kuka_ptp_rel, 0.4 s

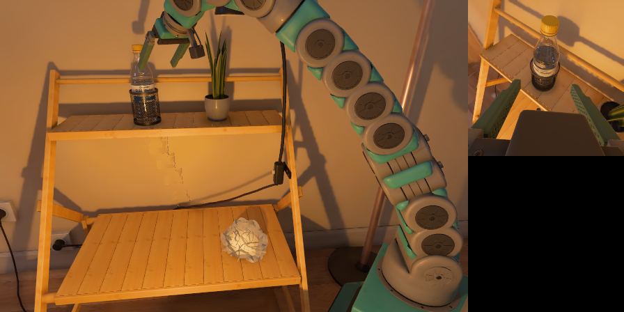R joints -26 12 -4 4 -25 30 33, 707 230 539, 75 -14 -65, -18 -98 0, 80. Torso joints 76. Camera 78 704 632, 57 -71 -42, -78 -63 0

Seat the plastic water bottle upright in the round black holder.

END
